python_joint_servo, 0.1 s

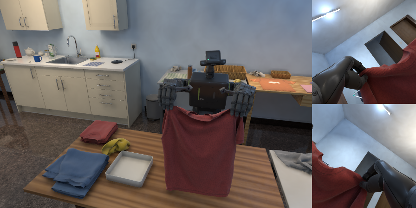R joints 116 4 -71 16 67 -18 8, 868 -128 460, 83 15 -54, 54 10 84, 0, tips 13 38 125, 17 50 125, 3 48 125, -13 47 122, -28 49 110. L joints 116 1 -59 11 73 -18 -10, 868 125 460, 82 -18 -54, -53 12 -84, 0, tips 16 -46 121, 21 -59 125, 4 -58 124, -13 -54 122, -28 -56 109. Torso joints 182. Base. Camera 1638 37 843, -87 -26 -42, -28 96 -2
right.servo_j([2.031, 0.063, -1.239, 0.284, 1.171, -0.310, 0.135])
right.gripper.move(0.000)
right.move_thumb(0.013, 0.038, 0.125)
right.move_index(0.017, 0.050, 0.125)
right.move_middle(0.003, 0.048, 0.125)
right.move_ring(-0.013, 0.047, 0.122)
right.move_little(-0.028, 0.049, 0.110)
left.servo_j([2.027, 0.022, -1.037, 0.193, 1.274, -0.317, -0.172])
left.gripper.move(0.000)
left.move_thumb(0.016, -0.046, 0.121)
left.move_index(0.021, -0.059, 0.125)
left.move_middle(0.004, -0.058, 0.124)
left.move_ring(-0.013, -0.054, 0.122)
left.move_little(-0.028, -0.056, 0.109)
torso.move(0.182)
base.move(0.000, 0.000, 0.000)

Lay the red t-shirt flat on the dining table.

right.servo_j([2.027, 0.087, -1.262, 0.334, 1.120, -0.317, 0.214])
right.move_thumb(0.018, 0.062, 0.115)
right.move_index(0.019, 0.037, 0.120)
right.move_middle(0.004, 0.041, 0.122)
left.servo_j([2.014, 0.055, -1.082, 0.267, 1.205, -0.329, -0.054])
left.move_thumb(0.017, -0.056, 0.116)
left.move_index(0.021, -0.048, 0.121)
left.move_middle(0.004, -0.056, 0.123)
left.move_ring(-0.013, -0.055, 0.122)
